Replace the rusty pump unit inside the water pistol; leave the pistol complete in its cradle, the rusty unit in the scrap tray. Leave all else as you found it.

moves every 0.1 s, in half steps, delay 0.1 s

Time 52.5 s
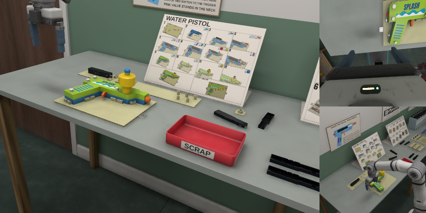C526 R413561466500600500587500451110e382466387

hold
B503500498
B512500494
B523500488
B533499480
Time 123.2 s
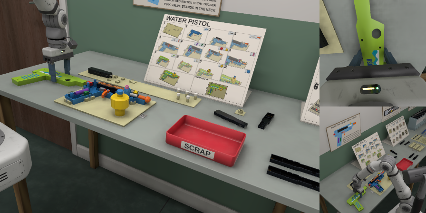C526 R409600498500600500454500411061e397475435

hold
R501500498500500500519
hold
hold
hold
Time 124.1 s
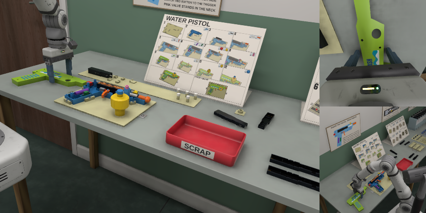C526 R409599498500600500454500411080e397475434

R509436496
R524420488
R552432475500500500460
R577462462500500500460
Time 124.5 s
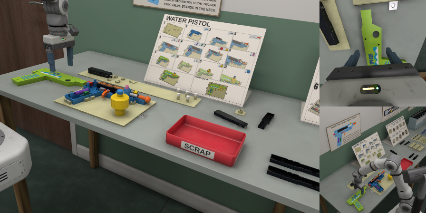C526 R414585495500600500454500411080e397470424

R593488452500500500460
R599494451
R600496449498500499460
R600496449
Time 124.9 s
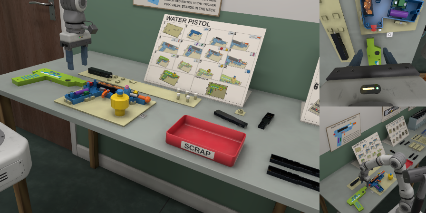C526 R437583484499600500454500411048e403468418

R601496452
R599496451
R599498451
R602498450
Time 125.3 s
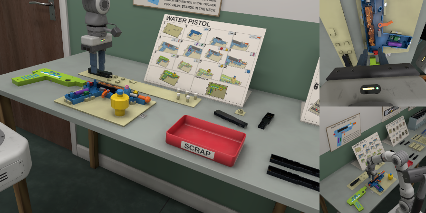C526 R456582474499600500454500411031e410469415

R584510457
R555528473
R527534487
hold
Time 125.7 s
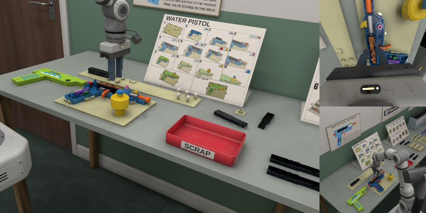C526 R469586468499600500454500411031e417471416

R501504498
hold
hold
R500516500
